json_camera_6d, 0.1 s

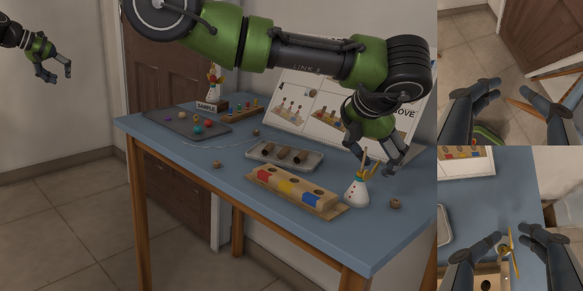R 303 33 708, 40 70 59, 65 24 -72, 26, tips 0 -22 145, 12 21 146, -12 21 147. L -522 -229 1214, 19 54 82, 97 -22 -8, 30, tips 0 24 146, 12 -23 146, -12 -23 147. Base. Camera 1185, 2 -92 -39
{"right": {"position": [0.303, 0.033, 0.708], "rotation": [0.649, -0.669, 0.363, 0.650, 0.240, -0.721], "gripper": 0.026, "thumb": [0.000, -0.022, 0.145], "index": [0.012, 0.021, 0.146], "middle": [-0.012, 0.021, 0.147]}, "left": {"position": [-0.522, -0.229, 1.214], "rotation": [-0.139, -0.813, 0.565, 0.973, -0.219, -0.076], "gripper": 0.030, "thumb": [0.000, 0.024, 0.146], "index": [0.012, -0.023, 0.146], "middle": [-0.012, -0.023, 0.147]}, "base": [0.000, 0.000, 0.000]}

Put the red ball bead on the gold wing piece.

{"right": {"position": [0.296, 0.034, 0.706], "rotation": [0.649, -0.669, 0.363, 0.650, 0.239, -0.721], "gripper": 0.027, "thumb": [0.000, -0.022, 0.145], "index": [0.012, 0.021, 0.146], "middle": [-0.012, 0.021, 0.146]}, "left": {"position": [-0.522, -0.229, 1.214], "rotation": [-0.139, -0.813, 0.566, 0.973, -0.220, -0.076], "gripper": 0.030, "thumb": [0.000, 0.024, 0.146], "index": [0.012, -0.023, 0.146], "middle": [-0.012, -0.023, 0.146]}, "base": [0.000, 0.000, 0.000]}
